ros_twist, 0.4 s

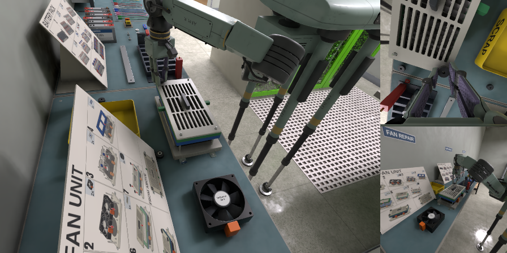R 630 -18 113, 0 -1 -100, 94 33 0, 23. Base. Camera 768 625 513, -29 -65 -70, -94 31 9

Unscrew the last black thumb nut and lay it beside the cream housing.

twist: {linear: {x: 0.003, y: 0.003, z: 0.002}, angular: {x: 0.01, y: -0.01, z: -1.92}}
gripper: {position: 0.038}
cmd_vel: {linear: {x: 0.000, y: 0.000}, angular: {z: 0.000}}
